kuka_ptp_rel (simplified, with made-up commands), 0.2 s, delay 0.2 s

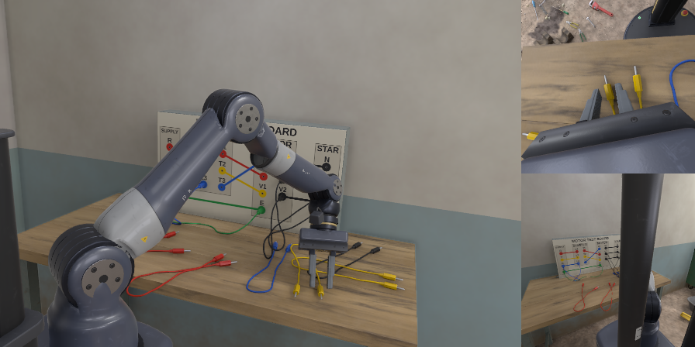R joints 33 54 65 -22 83 138, 420 -331 26, -49 -13 -86, -27 96 1, 28. Torso joints 392. Base. Camera -459 -458 503, 92 30 -25, 32 -94 5

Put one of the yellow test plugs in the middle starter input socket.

PTP_REL {A1 0.01, A2 0.09, A3 0.09, A4 -0.01, A5 -0.17, A6 0.06}
